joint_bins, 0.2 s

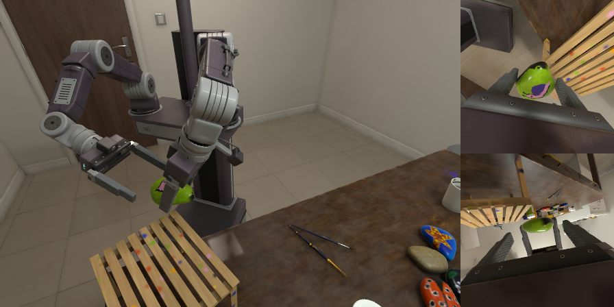R joints -17 49 79 81 64 -122, 500 186 959, 0 93 -38, -100 0 0, 110. L joints 24 44 60 24 87 -117, 498 265 939, 0 -44 -90, 100 0 0, 82. Torso joints 557. Camera 827 547 1313, -77 -33 -55, -38 93 -4

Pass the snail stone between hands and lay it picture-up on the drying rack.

118 136 119 133 120 130 255 128 128 128 128 128 128 168 128
